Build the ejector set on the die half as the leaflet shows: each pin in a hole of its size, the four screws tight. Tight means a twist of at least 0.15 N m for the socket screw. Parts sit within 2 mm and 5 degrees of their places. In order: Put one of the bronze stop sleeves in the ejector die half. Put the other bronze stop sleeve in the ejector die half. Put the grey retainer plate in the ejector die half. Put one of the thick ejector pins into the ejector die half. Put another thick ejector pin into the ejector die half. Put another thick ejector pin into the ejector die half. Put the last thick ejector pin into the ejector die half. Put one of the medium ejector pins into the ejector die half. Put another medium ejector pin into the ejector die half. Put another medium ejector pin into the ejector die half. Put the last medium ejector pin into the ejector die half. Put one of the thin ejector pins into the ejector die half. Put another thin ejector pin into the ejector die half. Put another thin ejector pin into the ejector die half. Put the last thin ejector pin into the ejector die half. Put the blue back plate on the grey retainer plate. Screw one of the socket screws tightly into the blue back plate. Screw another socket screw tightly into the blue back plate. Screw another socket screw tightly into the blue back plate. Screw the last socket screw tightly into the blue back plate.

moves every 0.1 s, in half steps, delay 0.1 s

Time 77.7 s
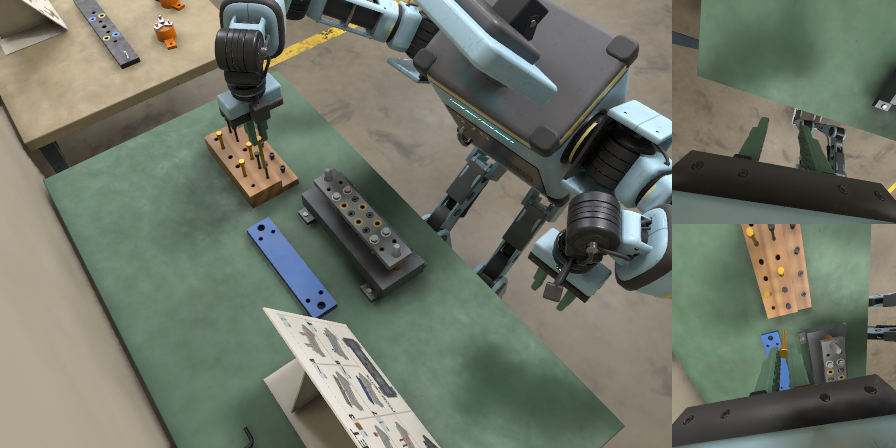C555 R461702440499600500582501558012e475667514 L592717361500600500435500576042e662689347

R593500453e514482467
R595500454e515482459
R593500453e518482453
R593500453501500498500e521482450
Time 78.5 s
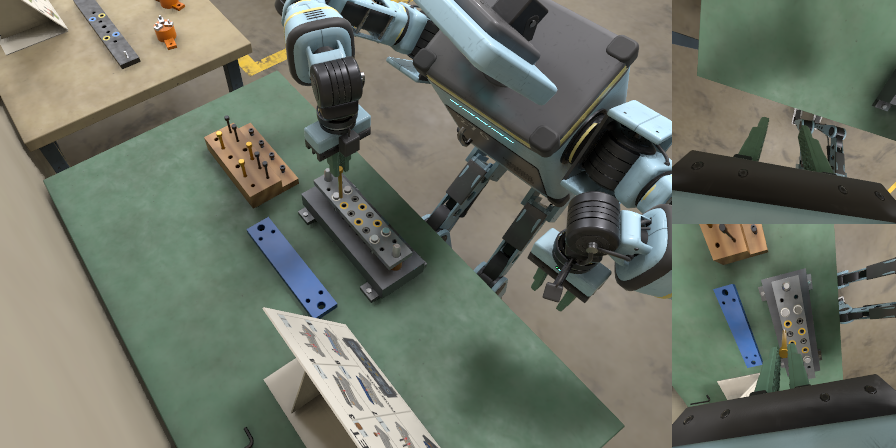C555 R502702419500600501582500558012e483659494 L592717361501600500435500576042e662689347

R573502464e530488455
R554512470
R538526480
R520536490
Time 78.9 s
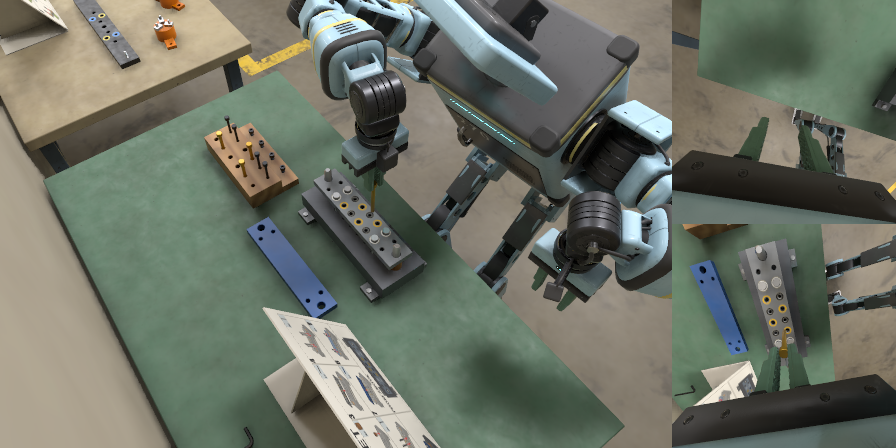C555 R517704411500600501582500558012e490656484 L592717361500600500435500576042e662689347

R508538497
R503530499
R500514500
hold
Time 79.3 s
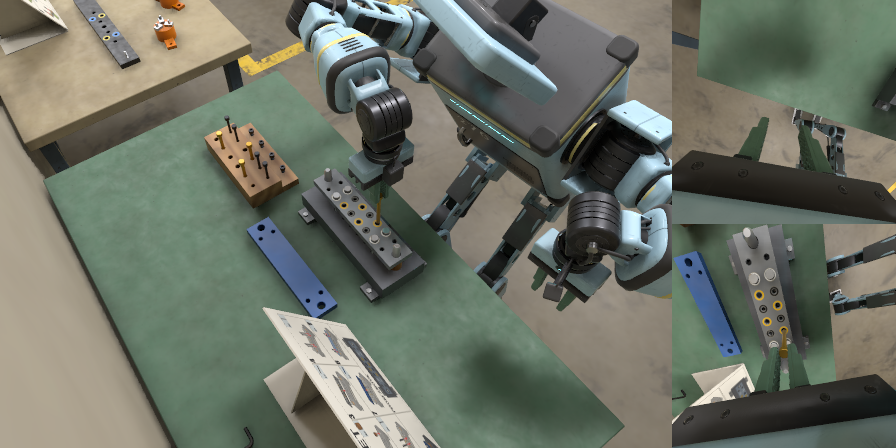C555 R519711410500600500582500558012e489659481 L592717361500600500435500576042e662689347

hold
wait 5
R498500499499500502500
R500508500
R500518500
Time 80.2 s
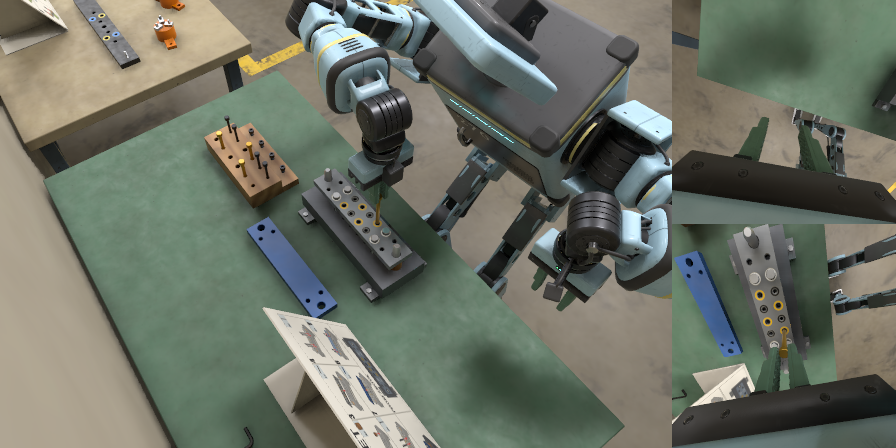C555 R519711410499600500582501558012e489659481 L592717361500600500435500576042e662689347

R500534500
R499546502
R499552502
R500552500e494516495
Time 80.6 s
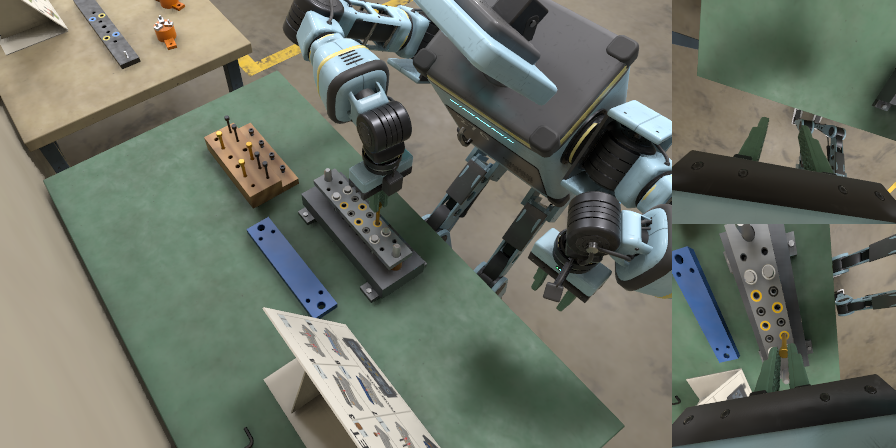C555 R519719410499600500582501558012e488662481 L592717361500600500435500576042e662689347

R500552500
R502546501
R502536501
R500528500
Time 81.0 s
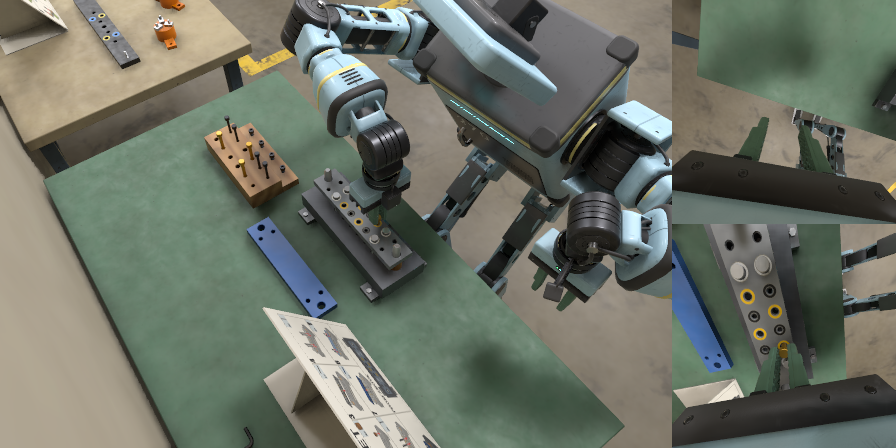C555 R519730410499600500582501558012e486666480 L592717361500600500435500576042e662689347

hold
R500504500
hold
hold
hold
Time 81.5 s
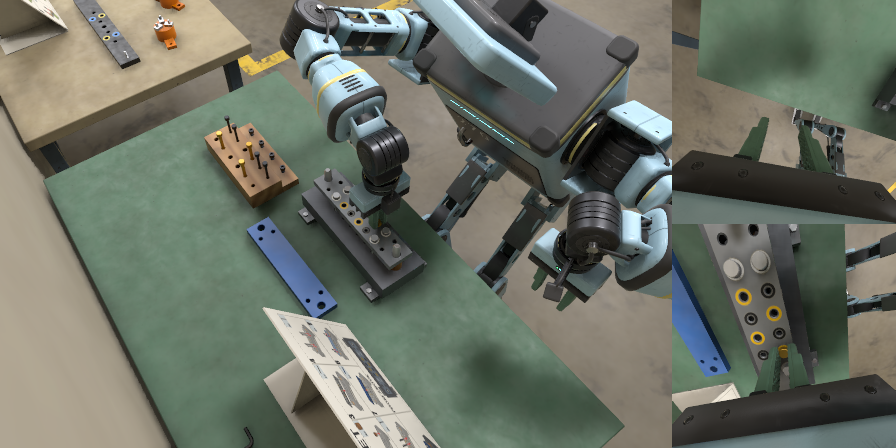C555 R519733410499600500582501558012e486668479 L592717361500600500435500576042e662689347

R500500500500500500510
R500500500500500500505
hold
hold
R500488500
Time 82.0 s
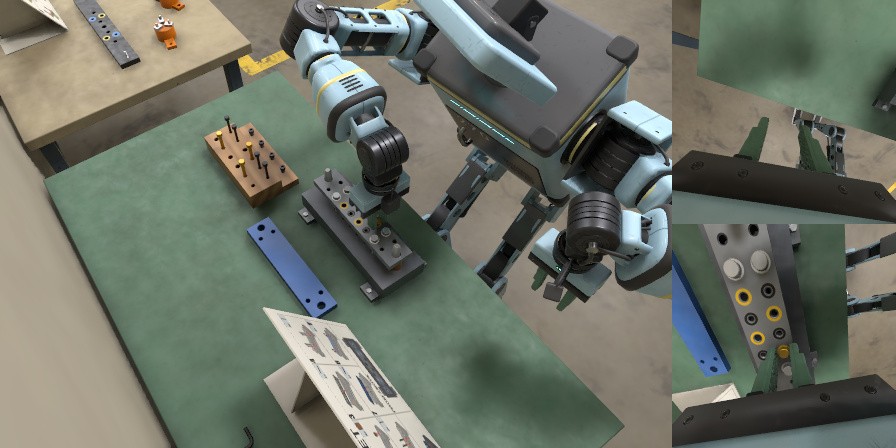C555 R519733410499600500582501558017e486668479 L592717361500600500435500576042e662689347

R500468500
R485454508500500500507
R458452524
R432464536e475490557
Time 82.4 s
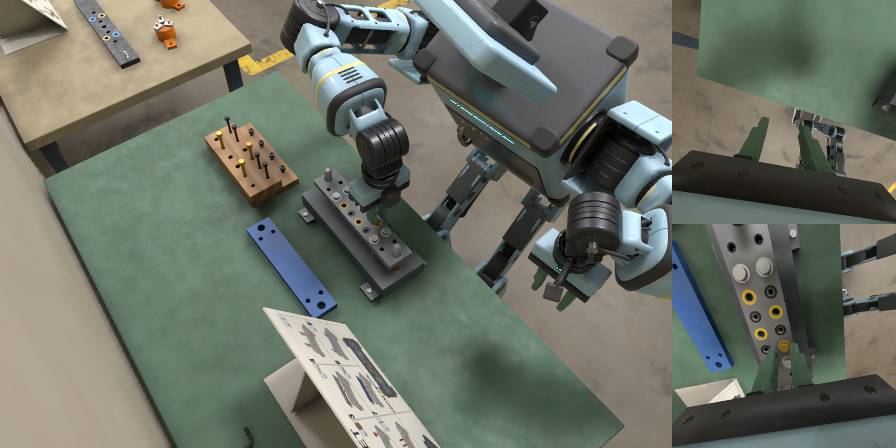C555 R517727411499600500582501558023e486665481 L592717361500600500435500576042e662689347

R419484545e469500565
R412498551e467510569
R409502552e469516570
R412500551e474516565
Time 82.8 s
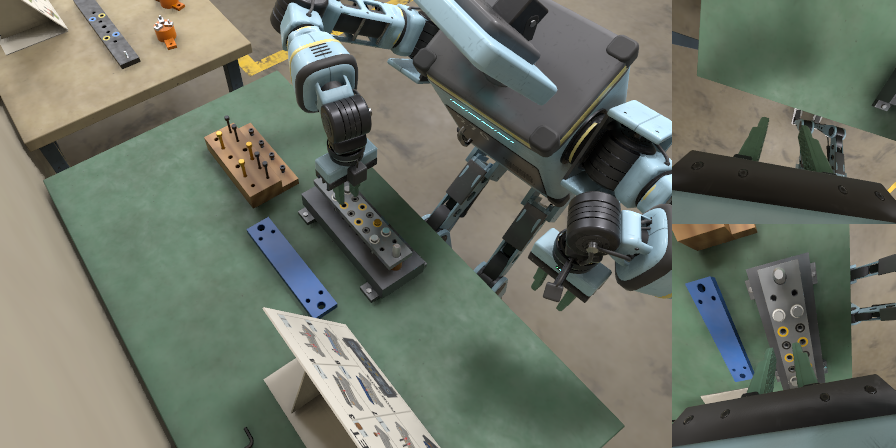C555 R500722421499600500582501558024e479665495 L592717361500600500435500576042e662689347

R412500551e477518562
R409502552e481518559
R409502552e485518555
R410500550500500500500e489516552
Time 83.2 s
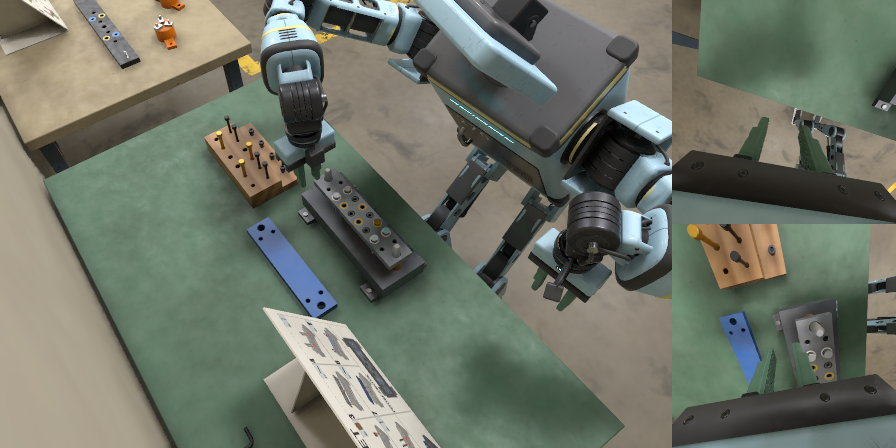C555 R481723432499600500582501558024e474669509 L592717361500600500435500576042e662689347

R410502550
R412500551
R412500549
R421504545
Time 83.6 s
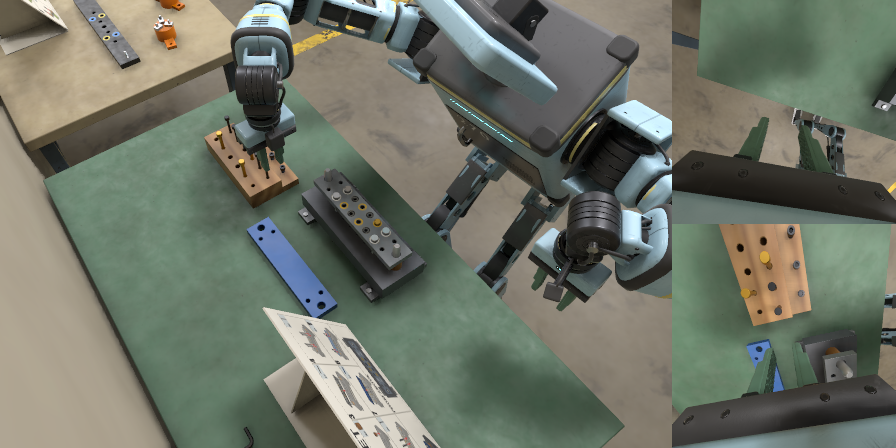C555 R461723444500600500582500558024e472674520 L592717361500600500435500576042e662689347

R435512535
R451522528e498510514
R466536519500500500500
R479544512
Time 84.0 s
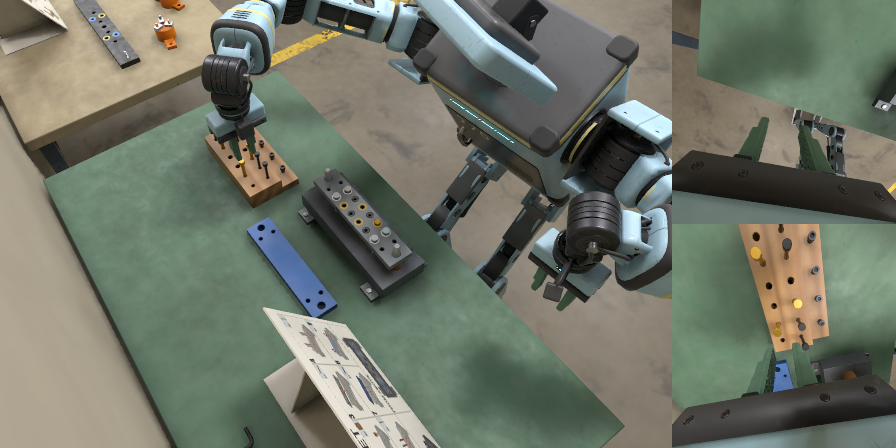C555 R446725452500600500582500558024e471677525 L592717361500600500435500576042e662689347

R490546506
R497534501
hold
R500502500
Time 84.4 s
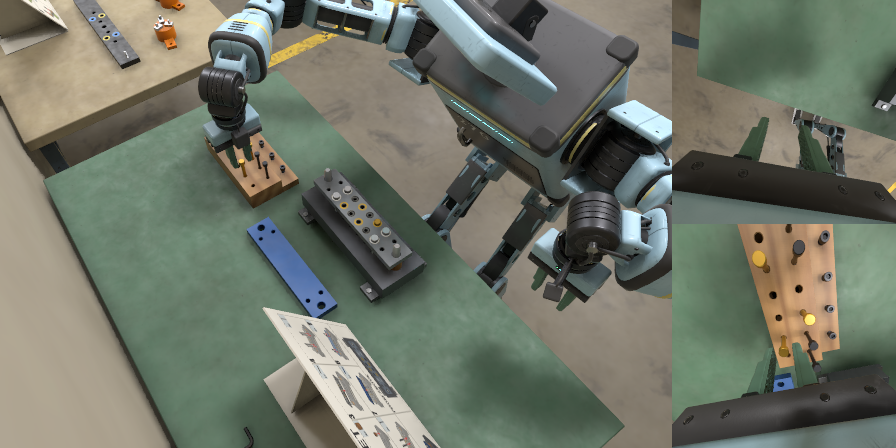C555 R443734454500600500582500558024e470681526 L592717361500600500435500576042e662689347

hold
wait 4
R500498500
R500498500500500500476
hold
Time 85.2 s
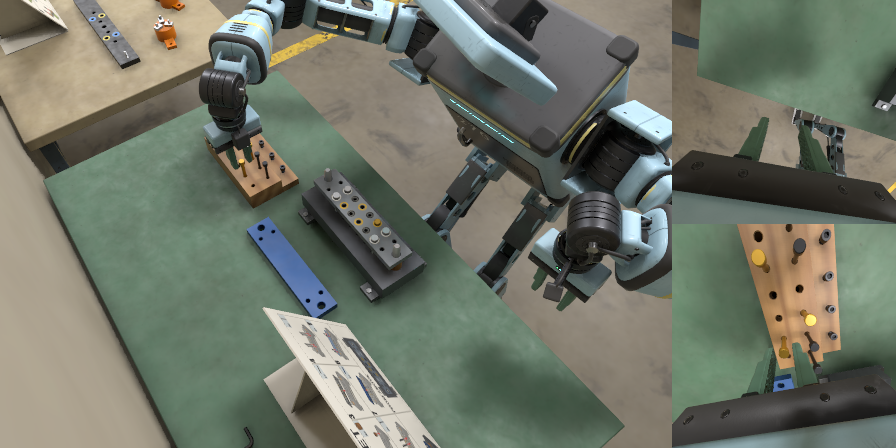C555 R443734454500600500582500558024e470681526 L592717361500600500435500576042e662689347

hold
hold
R500496500
R500480500
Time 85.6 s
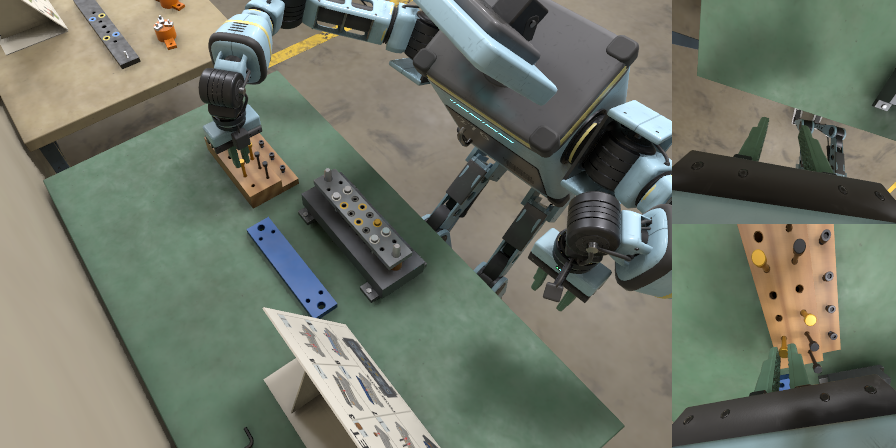C555 R443734454500600500582500558012e470681526 L592717361500600500435500576042e662689347

R500456500
R500428500
R501410498e512460488
R502400496e515454483
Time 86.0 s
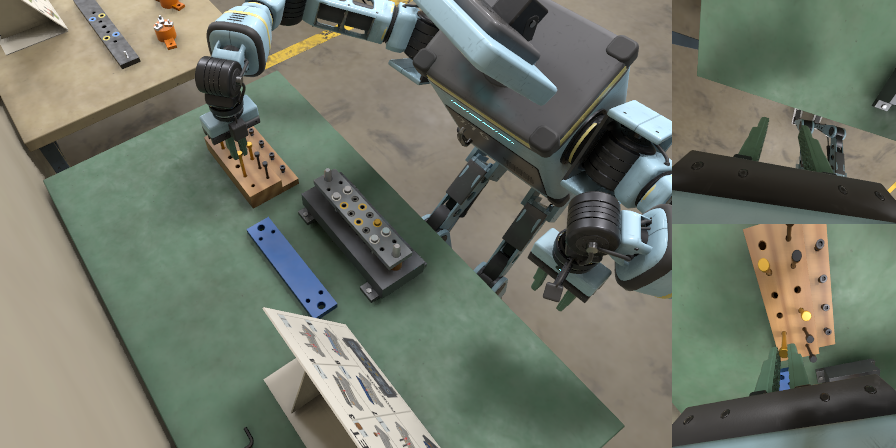C555 R443725454500600500582500558012e471678526 L592717361500600500435500576042e662689347

R510402494e514460480
R534424479e514464476
R561452460e513468473
R578476448
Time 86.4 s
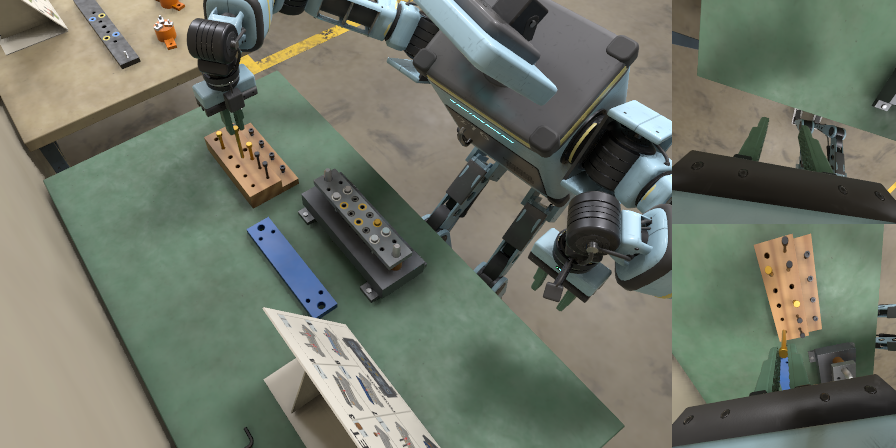C555 R447705451500600500582500558012e474669521 L592717361500600500435500576042e662689347

R586492445
R587500446
R586500445
R587500444e518478453
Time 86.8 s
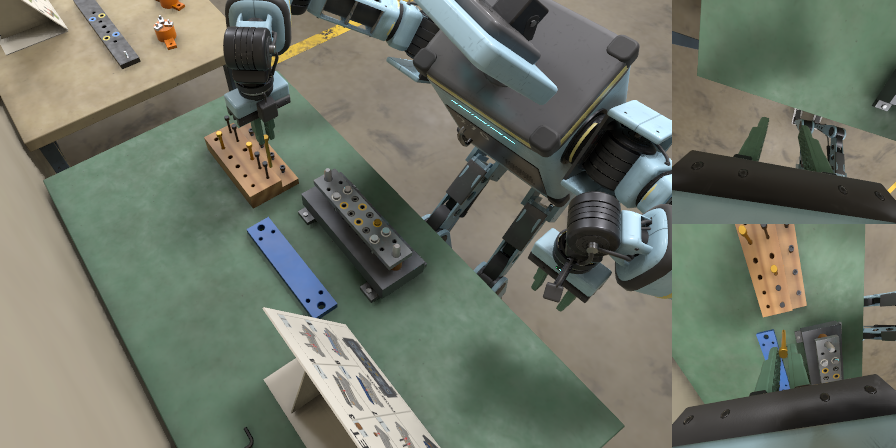C555 R465702440499600500582500558012e476665514 L592717361500600500435500576042e662689347

R587500444
R587500446
R588500444500500500500
R586500445
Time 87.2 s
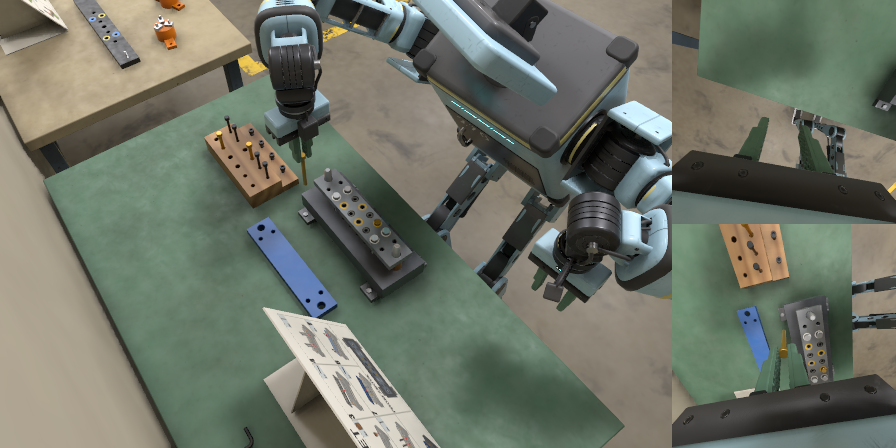C555 R484702427500600500582500558012e480660503 L592717361500600500435500576042e662689347

R586500445e533480440
R574502451
R560504462
R543518474
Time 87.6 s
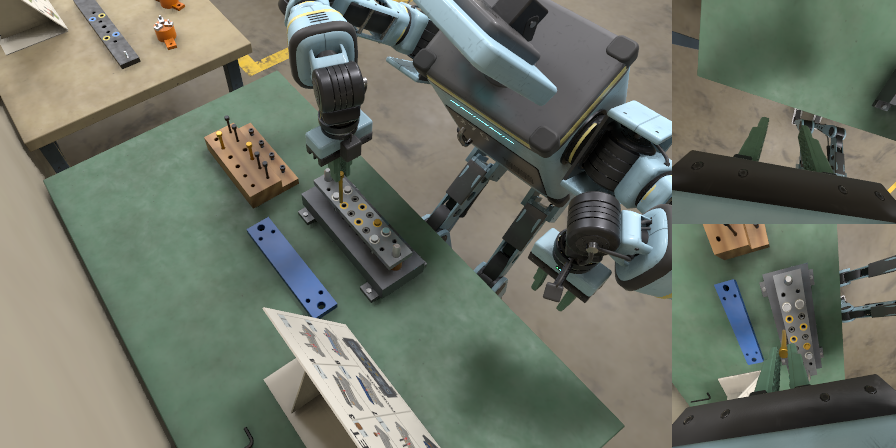C555 R502702416499600501582500558012e486657490 L592717361500600500435500576042e662689347

R528532482
R513538491
R504536497
R500522500
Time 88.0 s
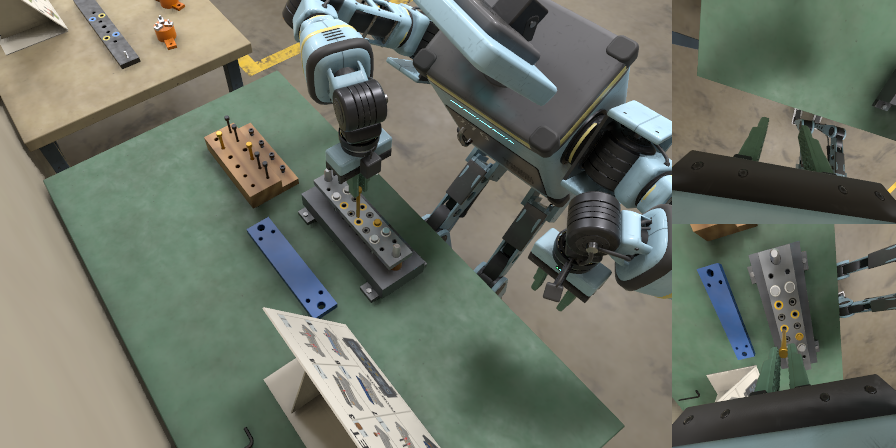C555 R509708411499600500582500558012e488658485 L592717361500600500435500576042e662689347

hold
hold
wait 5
R500502500
R502510501
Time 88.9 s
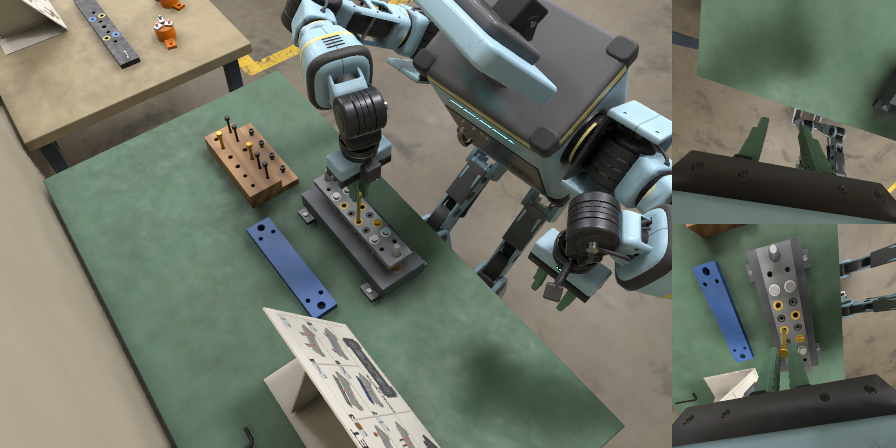C555 R509711411499600500582500558012e487660485 L592717361500600500435500576042e662689347

R501520503
R500534500
R500544500e495510496
R500552500
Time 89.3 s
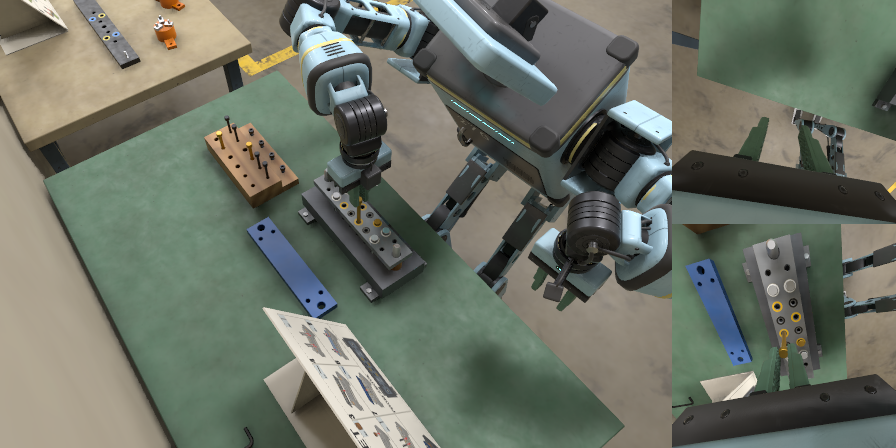C555 R509717412499600500582500558012e486661485 L592717361500600500435500576042e662689347

R500552500
R500552500
R499548502
R499538502
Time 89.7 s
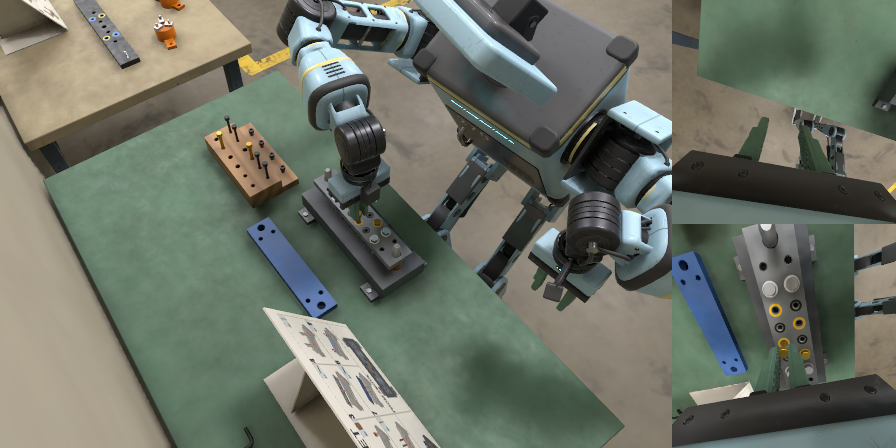C555 R509728411499600500582500558012e484665484 L592717361500600500435500576042e662689347

R502526501
R502512501
R500504500
hold
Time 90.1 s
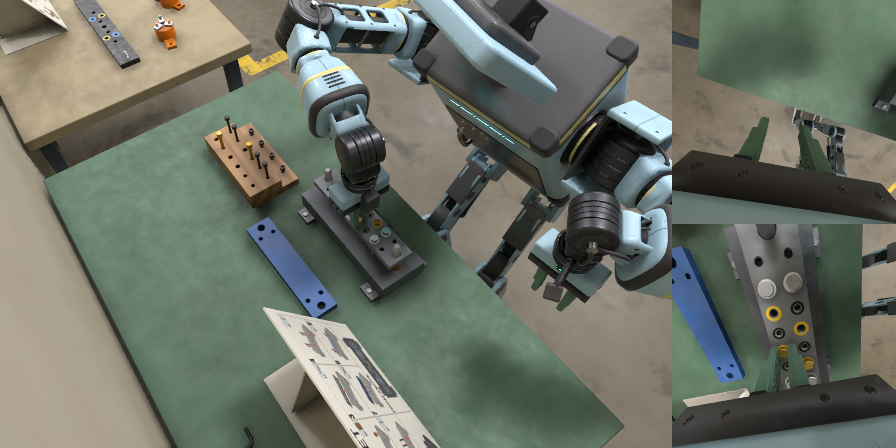C555 R509733412499600500582501558012e483668483 L592717361500600500435500576042e662689347

hold
R500500500502500501510
R500500500502500501506
hold
hold
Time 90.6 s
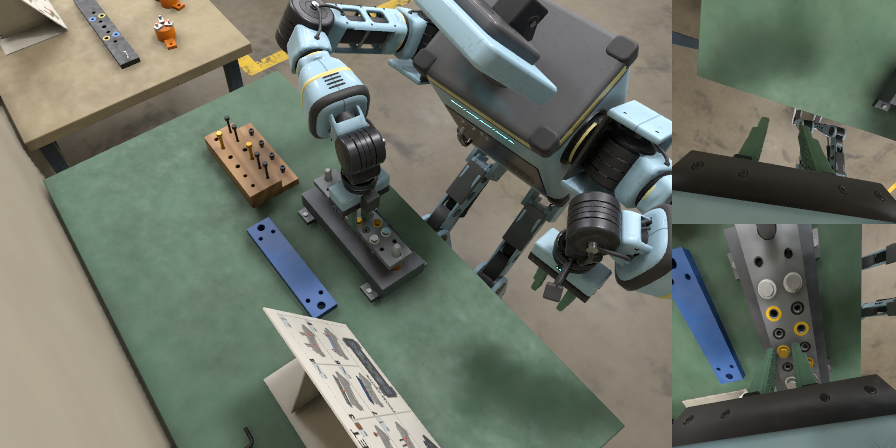C555 R509733412499600501582500558018e483668483 L592717361500600500435500576042e662689347

R500496500
R500480500
R496462503500500500506
R477452520
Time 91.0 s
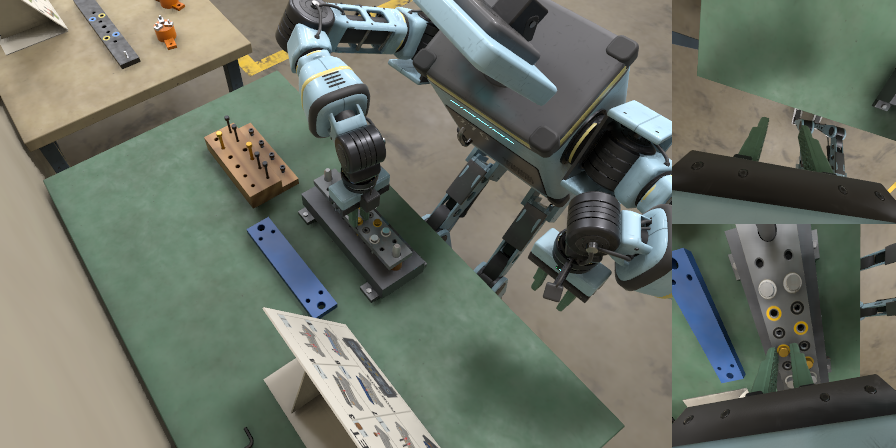C555 R509731412499600501582500558018e483667483 L592717361500600500435500576042e662689347

R455454538e483484554
R437474554e476490568
R428492563
R426500567501500498500
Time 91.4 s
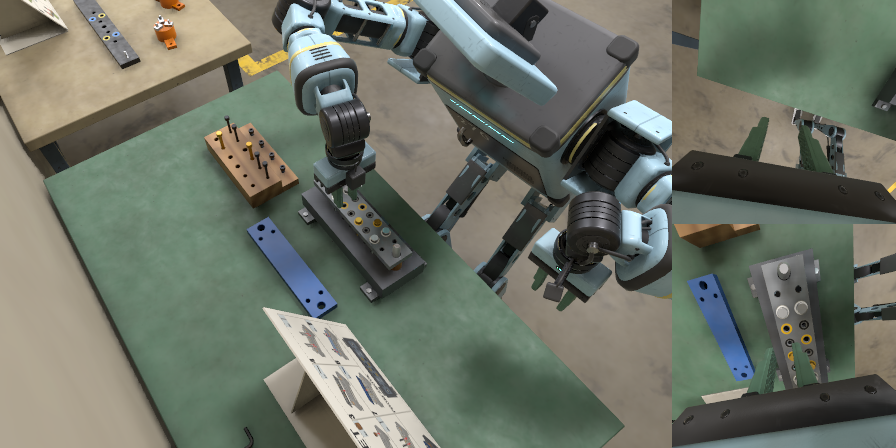C555 R500722419499600500582501558024e480664493 L592717361500600500435500576042e662689347

R424500566
R424502568500500500500e480514579
R424502566
R424500566
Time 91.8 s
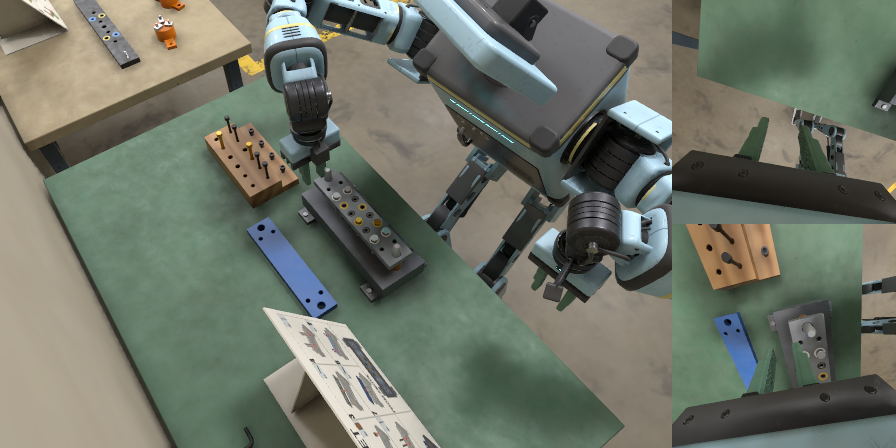C555 R484723434500600500582500558024e475668510 L592717361500600500435500576042e662689347

R424500566
R423500565e496516564
R424500566
R425500564
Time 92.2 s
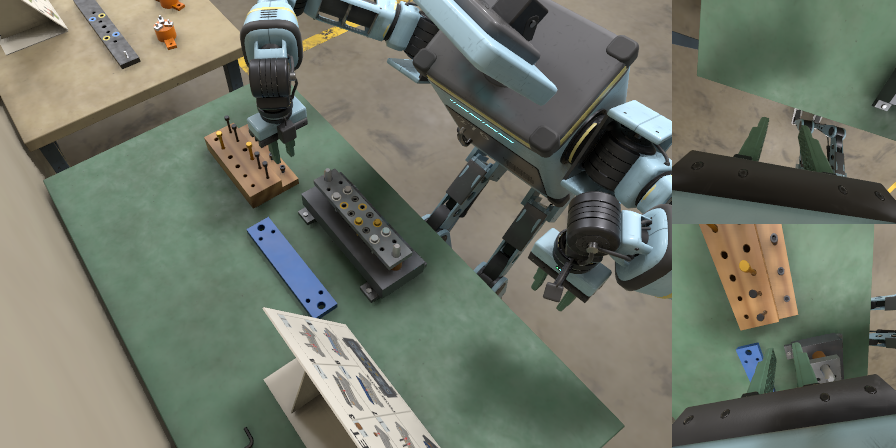C555 R467723449500600500582500558024e473672525 L592717361500600500435500576042e662689347

R429502561500500500500
R440508551
R453516542
R467530528e501512521
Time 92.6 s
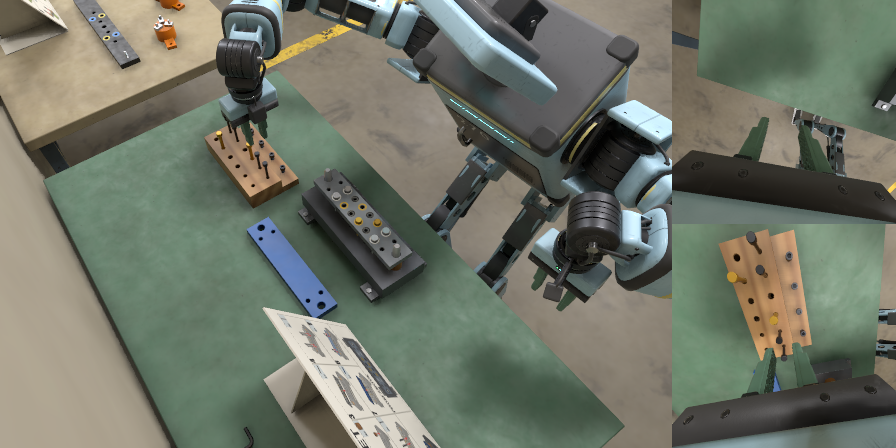C555 R452723462500600500582500558024e472677536 L592717361500600500435500576042e662689347

R478542518
R488544512
R496540505
R500524500
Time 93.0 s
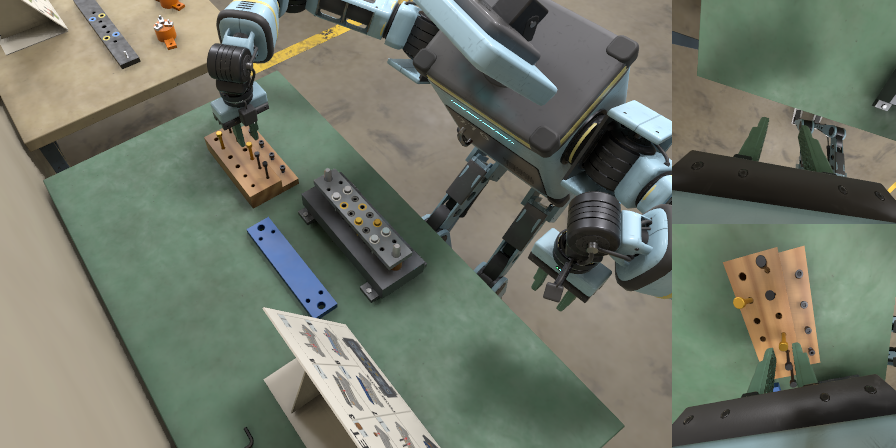C555 R446731467500600500582500558024e472680539 L592717361500600500435500576042e662689347

hold
hold
hold
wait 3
R500500500500500500476
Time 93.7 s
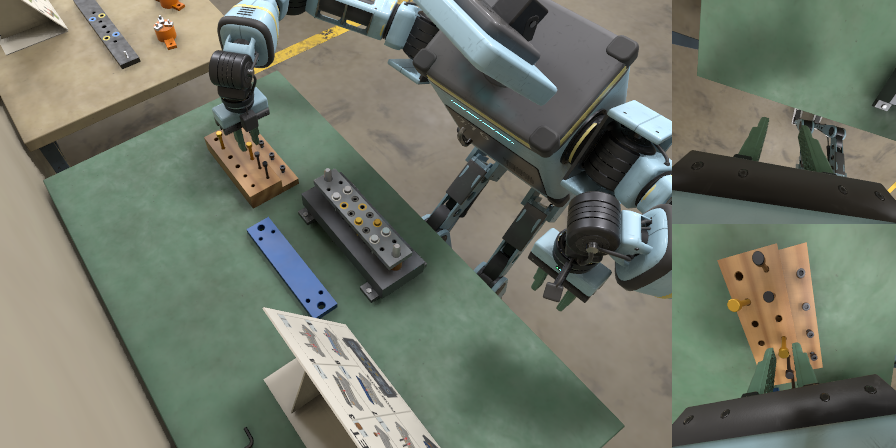C555 R446734467500600500582500558024e472682540 L592717361500600500435500576042e662689347

hold
hold
hold
R500488500
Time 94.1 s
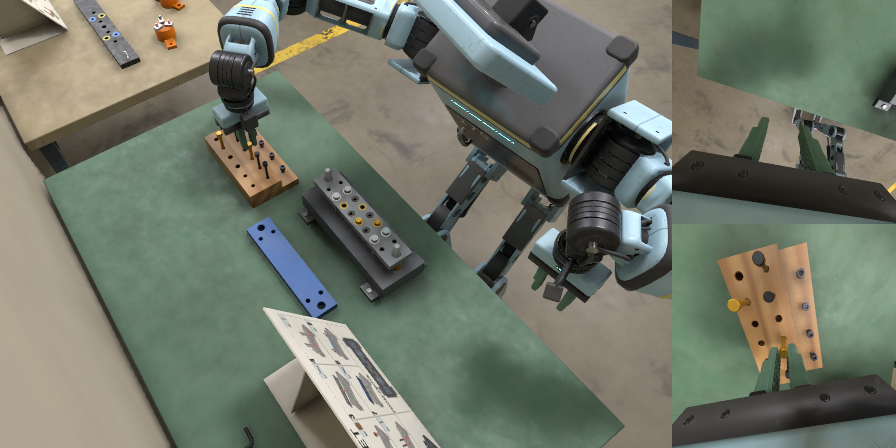C555 R446734467500600500582500558012e472682540 L592717361500600500435500576042e662689347

R500468500
R498442499
R498416499
R501402498e510458487
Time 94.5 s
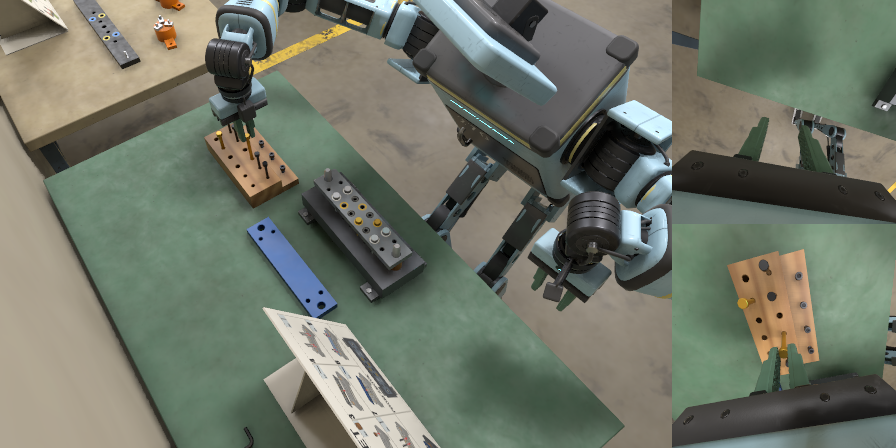C555 R446725467500600500582500558012e472680539 L592717361500600500435500576042e662689347

R504396495e513452482
R521410483
R549438466
R571466449
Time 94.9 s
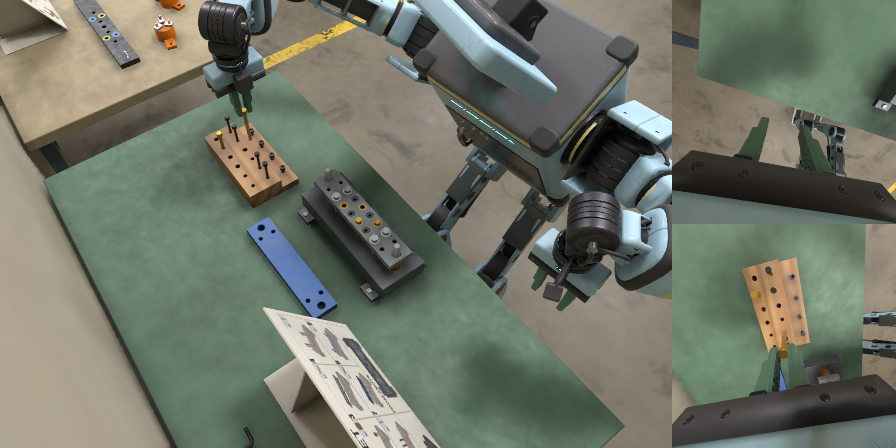C555 R450705464500600500582500558012e475671535 L592717361500600500435500576042e662689347

R580486443
R586496441e507474461
R586500441e509472458
R586500441e503486451
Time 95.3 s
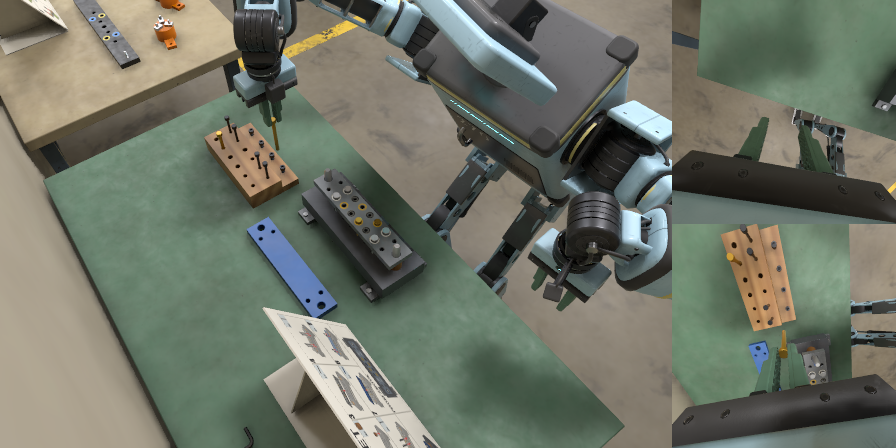C555 R467702452499600500582500558012e476665527 L592717361500600500435500576042e662689347

R586502439e501496443
R586502439
R586498441
R586498441
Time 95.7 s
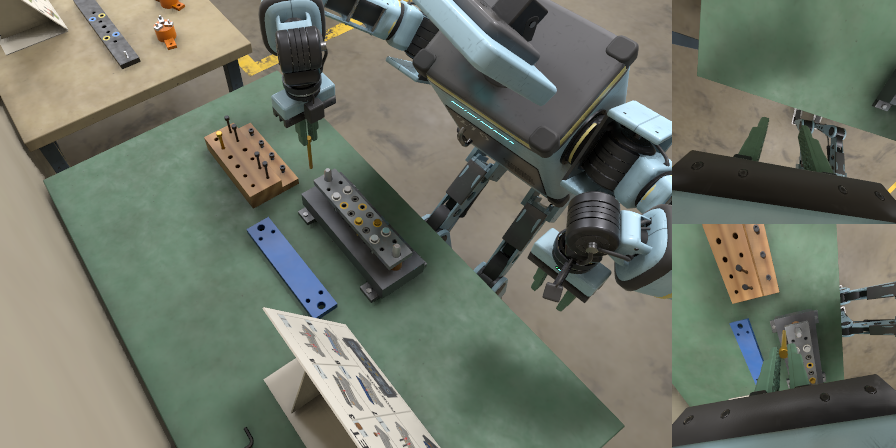C555 R486702439500600500582500558012e477662515 L592717361501600500435500576042e662689347

R584500440e525476432
R578500444
R566502454e518496440
R552512465500500500500e506514450
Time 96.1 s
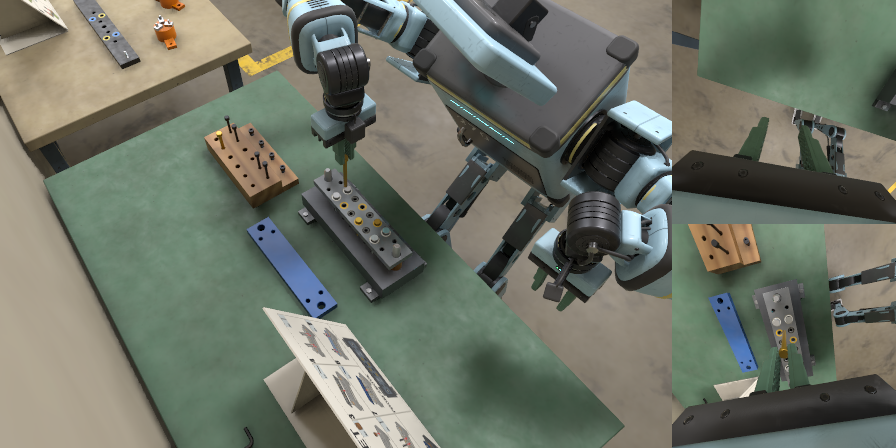C555 R504702426500600500582500558012e482657501 L592717361500600500435500576042e662689347

R536526475
R520536485
R507538494
R502528501
